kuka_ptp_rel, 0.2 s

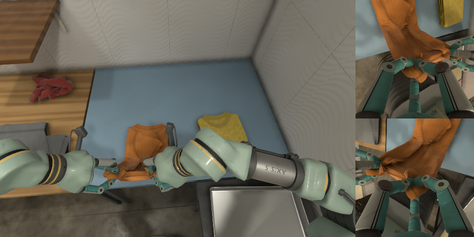R joints 118 47 -91 118 -86 79 -19, 425 -94 213, 14 49 -86, -31 -80 -50, 2, tips 0 -9 143, 8 1 142, -8 5 143. L joints 99 33 -67 115 -107 99 -13, 433 24 214, 14 -49 -86, 32 -80 51, 3, tips 0 8 145, 9 -4 146, -9 -6 145. Torso joints 199. Base. Camera 281 -144 729, 52 -4 -86, -9 -100 0

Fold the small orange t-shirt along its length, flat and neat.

R: PTP_REL {A1 0.16, A2 -0.08, A3 0.21, A4 -0.19, A5 0.25, A6 0.25, A7 0.30}
R: GRIP(21.9)
L: PTP_REL {A1 0.25, A2 -0.07, A3 0.04, A4 -0.31, A5 0.21, A6 0.28, A7 0.23}
L: GRIP(33.3)
